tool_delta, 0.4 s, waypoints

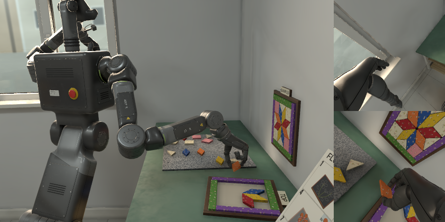R 255 461 986, 0 100 1, 99 0 12, 19, tips 15 22 124, 15 69 125, 7 44 71, -9 41 63, -22 39 57. L -430 48 1608, 0 100 0, -39 0 -92, 96, tips 15 12 123, 21 -106 124, 4 -106 125, -13 -107 122, -28 -104 102. Base. Camera 527, -1 23 97, 100 4 0

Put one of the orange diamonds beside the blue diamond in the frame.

R415500517500499516496t500502499i500498500m500500501r500500500l500500500 B500500500
